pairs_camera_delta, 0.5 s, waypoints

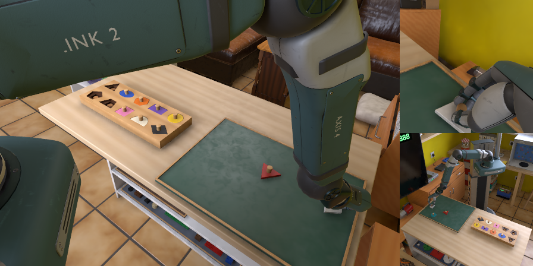R 344 171 636, 7 39 92, 97 20 -16, 8, tips 16 34 125, 25 57 126, 6 58 124. Base. Camera 559, 5 -77 -64

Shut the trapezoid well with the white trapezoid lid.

position x=-37 y=-57 z=-17 rotation rx=-0.5 ry=-0.3 rz=-0.2 grip=-8 thumb thumb_x=+1 thumb_y=+5 thumb_z=-1 index index_x=-1 index_y=-4 index_z=-1 middle middle_x=+0 middle_y=-2 middle_z=+0 | base forward=+1 left=+0 turn_left=+0.0
